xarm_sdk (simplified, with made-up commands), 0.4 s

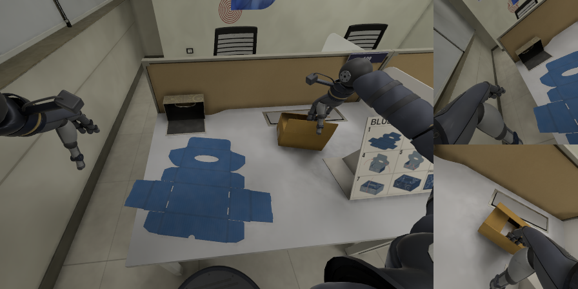R 529 -481 166, -34 14 -93, 86 -35 -37, 90, tips 15 -5 125, 21 99 125, 4 100 125, -12 100 122, -28 100 105. L 472 233 289, 0 0 -100, -100 0 0, 96, tips 15 12 123, 21 -106 124, 4 -106 125, -13 -107 122, -28 -104 102. Base. Head -12 48. Camera 128 -17 606, 65 -14 -74, -21 -98 0
right.set_servo_cartesian([528.6, -481.5, 165.9, -158.3, 0.1, 67.7])
right.set_gripper_position(794)
right.move_thumb(15.0, -5.2, 124.8)
right.move_index(21.1, 99.2, 125.3)
right.move_middle(4.0, 99.6, 125.3)
right.move_ring(-12.4, 100.1, 121.7)
right.move_little(-28.1, 100.0, 104.6)
left.set_servo_cartesian([471.9, 233.4, 288.9, 179.9, -0.1, -90.0])
left.set_gripper_position(850)
left.move_thumb(15.1, 12.0, 123.1)
left.move_index(21.1, -105.7, 124.2)
left.move_middle(4.0, -106.2, 125.3)
left.move_ring(-12.5, -106.9, 121.5)
left.move_little(-28.1, -104.4, 102.2)
base.move(0.0, 0.0, 0.0)
head.move(-12.3, 47.9)

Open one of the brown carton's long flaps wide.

right.set_servo_cartesian([479.4, -461.8, 146.9, -157.9, -0.1, 67.7])
right.set_gripper_position(793)
right.move_thumb(15.1, -5.5, 124.7)
right.move_index(21.0, 98.8, 125.1)
right.move_middle(4.0, 99.8, 125.3)
right.move_ring(-12.5, 100.4, 121.7)
left.set_servo_cartesian([471.5, 233.5, 289.0, 180.0, 0.0, -90.0])
head.move(-12.4, 47.9)
